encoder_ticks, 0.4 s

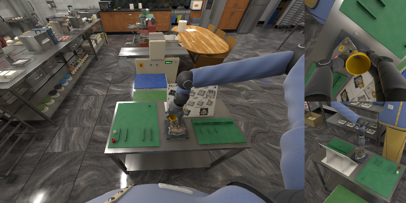R joints 94 42 -110 130 -72 -14 144, 570 -170 139, 8 4 -100, 85 52 9, 12, tips 0 -18 175, 15 17 177, -15 17 178. Torso joints 874. Base. Camera 136 -10 809, 68 -2 -73, -3 -100 0
3118,2530,792,3526,1229,1893,3689,12,0,-18,175,15,17,177,-15,17,178,874,0,0,2048

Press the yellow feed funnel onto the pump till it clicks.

3105,2543,786,3537,1231,1880,3696,0,0,9,162,15,-4,169,-15,-5,168,874,0,0,2048
